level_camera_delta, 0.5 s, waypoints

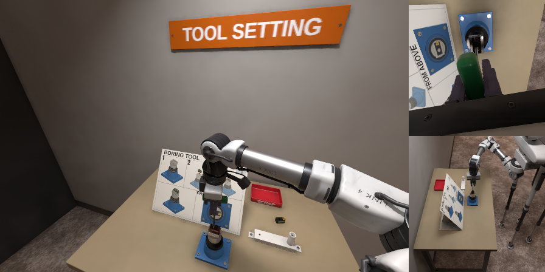R 31 418 361, 0 100 1, -16 1 -99, 17. Base. Camera 640, 0 41 91, 100 0 0

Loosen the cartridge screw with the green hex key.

R500502499500422500483 B500500500
